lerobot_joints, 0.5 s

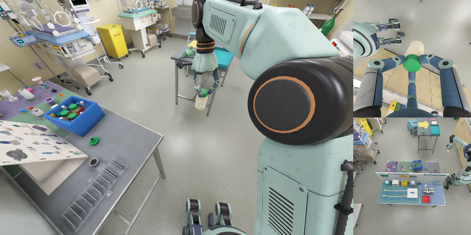R joints -19 22 57 -6 103 47, 467 138 292, -19 -11 -98, 87 -48 -11, 33, tips 0 -25 145, 22 12 145, -21 12 145. Torso joints 174. Base. Head 5 50. Camera 57 216 600, 64 5 -76, 8 -100 0
{"j1.pos": -19.1, "j2.pos": 21.6, "j3.pos": 57.4, "j4.pos": -6.1, "j5.pos": 102.8, "j6.pos": 46.7, "grip.pos": 23, "thumb_x.pos": 0.0, "thumb_y.pos": -24.8, "thumb_z.pos": 145.4, "index_x.pos": 21.9, "index_y.pos": 12.2, "index_z.pos": 145.2, "middle_x.pos": -21.2, "middle_y.pos": 11.8, "middle_z.pos": 144.8, "t1.pos": 173.8, "forward.pos": 0.0, "left.pos": 0.0, "turn_left.pos": 0.0, "pan.pos": 4.7, "tilt.pos": 49.7}

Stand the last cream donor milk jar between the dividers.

{"j1.pos": -19.2, "j2.pos": 21.5, "j3.pos": 57.4, "j4.pos": -6.1, "j5.pos": 102.8, "j6.pos": 46.8, "grip.pos": 13, "thumb_x.pos": 0.0, "thumb_y.pos": -10.8, "thumb_z.pos": 139.4, "index_x.pos": 4.0, "index_y.pos": -0.3, "index_z.pos": 134.5, "middle_x.pos": -4.2, "middle_y.pos": 2.2, "middle_z.pos": 136.0, "t1.pos": 173.8, "forward.pos": 75.4, "left.pos": -20.1, "turn_left.pos": 3.1, "pan.pos": 4.7, "tilt.pos": 49.7}
